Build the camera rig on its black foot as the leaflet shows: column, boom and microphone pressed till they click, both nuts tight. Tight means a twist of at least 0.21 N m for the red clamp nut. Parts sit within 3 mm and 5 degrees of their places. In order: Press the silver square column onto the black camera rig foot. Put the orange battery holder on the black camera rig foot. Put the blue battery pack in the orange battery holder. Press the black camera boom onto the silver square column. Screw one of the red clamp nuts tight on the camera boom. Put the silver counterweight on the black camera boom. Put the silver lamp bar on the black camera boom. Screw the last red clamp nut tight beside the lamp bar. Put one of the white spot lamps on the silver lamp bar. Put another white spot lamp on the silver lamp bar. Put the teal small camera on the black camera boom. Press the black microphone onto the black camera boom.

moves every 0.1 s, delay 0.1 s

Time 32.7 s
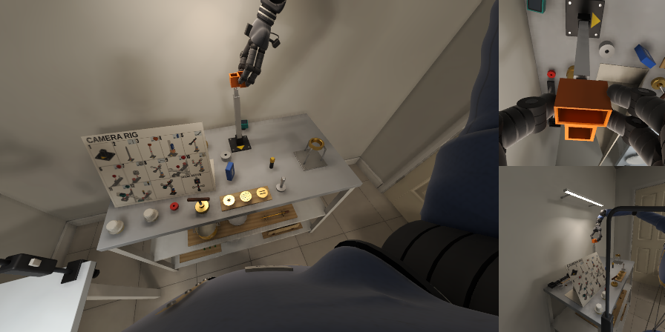C552 R492574423458590489526500403047t500465676i515535678m485535678e613487359

R499524499e503513506
R499519498e502512505
R499512498e502510504
R499506498e501505502
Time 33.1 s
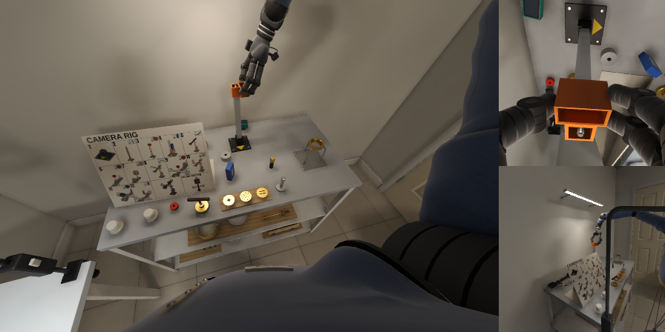C552 R492583423458590489525500403047t500465676i515535678m485534678e614492361

R498503498
R498503498
hold
hold
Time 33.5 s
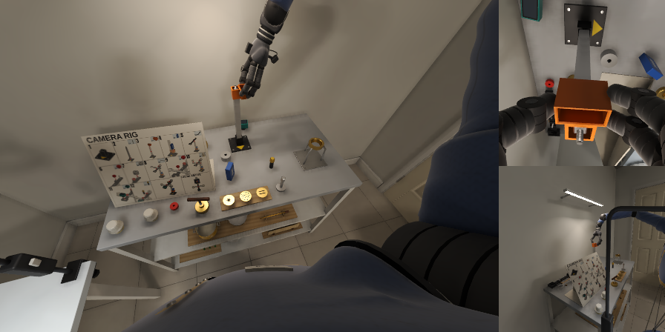C552 R492584423458590489525500403047t500465676i515535678m485534678e614492361

hold
R499502499
R499509499500500501500
R498518499
R498527498
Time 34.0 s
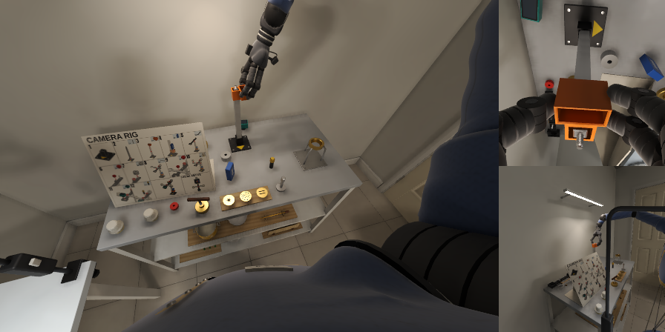C552 R492588424457590489526500403047t500465676i515535678m485535678e614494362

R498533498
R498534498
R499534498
R499534498
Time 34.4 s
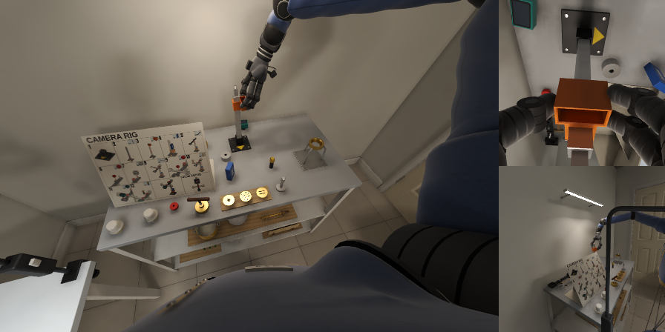C552 R492603423457590489526500403047t500465676i515535678m485534678e615502365

R498534498
R498534498
R498534498
R498533498501500500500
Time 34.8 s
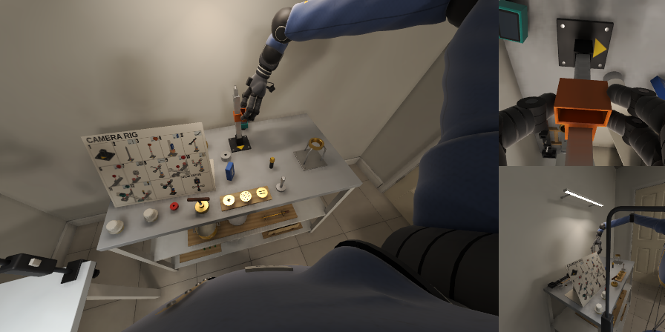C552 R492617423457590489526500403047t500465676i515535678m485534678e614511369

R498534498
R498534498
R498531498
R498527498
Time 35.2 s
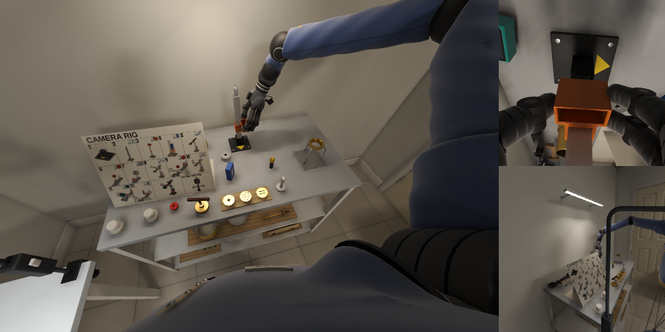C552 R492632423457590489526500403047t500465676i515535678m485534678e613519371

R498520498
R498512498
R498504498
hold
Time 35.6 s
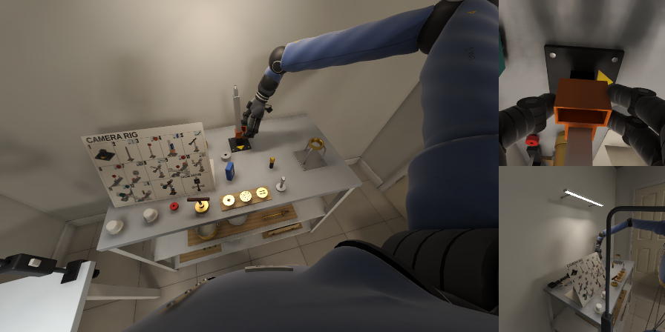C552 R492639423457590489526501403047t500465676i515535678m485534678e613523372

hold
R498500498t500514497i500489498m500489498
R498499498t500499500i500499500m500499500
Rt500499500i500501500m500501500
Rt500498500i500503500m500503500
Rt500497500i500504500m500504500
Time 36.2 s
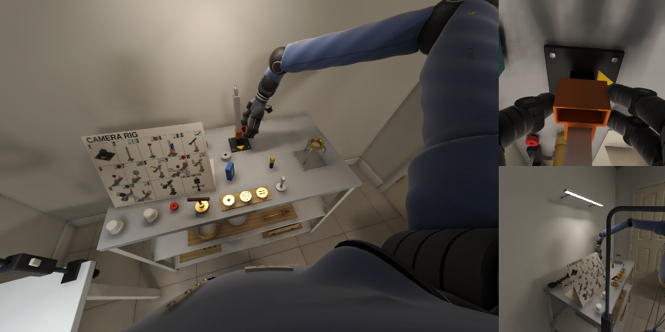C552 R492639423457590489526501403052t500463676i515537678m485536678e613523373

Rt500494500i500506500m500507500
Rt500494500m500505500
Rt500496500
R500498499
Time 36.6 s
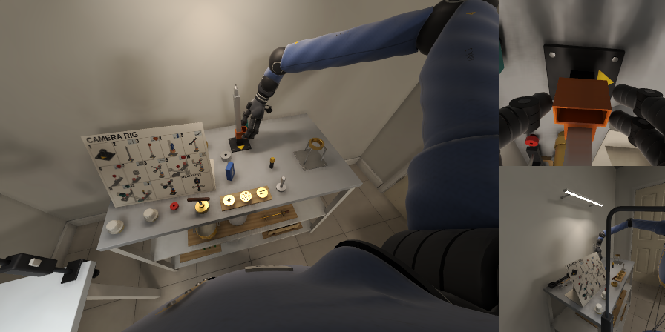C552 R492639423457590489526501403063t500457676i515542678m485542678e613523372

R501497499
hold
hold
hold
R500495499t500497500i500503500m500503500
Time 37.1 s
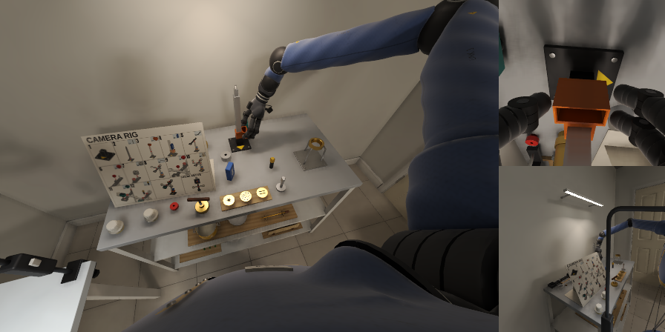C552 R492639423457590490525501403064t500456676i515542678m485542678e614523372

R502489499
R508480498500501500500m500503500
R513473494500502500500
R516471483499505501500e526490483
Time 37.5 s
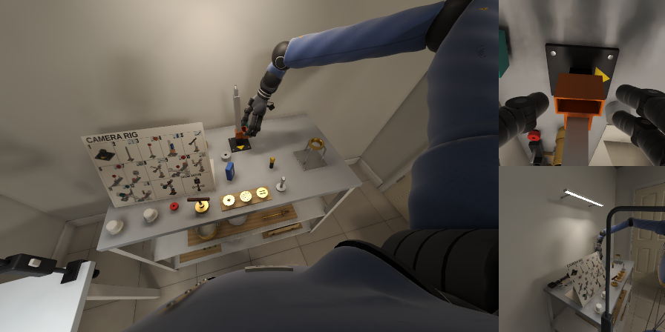C552 R496632422457590490524501403069t500454676i515545678m485545678e618520369

R515474471499507502500
R508481461499509502500
R498489454499510502500
R489495452499511503500e521508487
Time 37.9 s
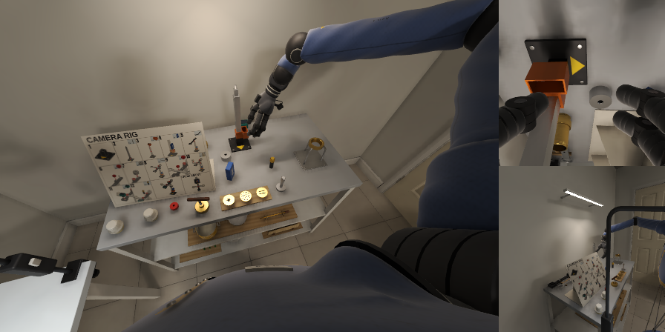C552 R499624407453588496511501401069t500453676i515545678m485545678e632519360

R483498452499511503500e516507491
R479500452499511503500e508508496
R477501453499510503500e505507499
R475502454500510503500e497507504
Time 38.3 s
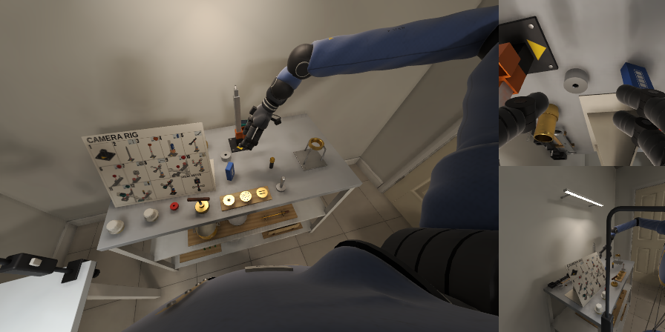C552 R491624387449586504494500400069t500453676i515545678m485545678e635521359

R474503455500511503500e492507508
R473505458500510503500e485506512
R475507464500509503500e483505513
R481507474500507503500
